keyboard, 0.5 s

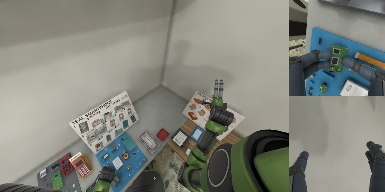R 470 433 457, 34 -20 92, -33 -94 -8, 126, tips 0 -75 146, 12 74 147, -12 74 147. L -215 946 33, 24 94 -22, -77 33 55, 22, tips 0 21 129, 12 -18 131, -12 -20 131. Base. Camera 1707, 0 73 68, 100 0 0

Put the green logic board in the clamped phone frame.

L> r17 x15
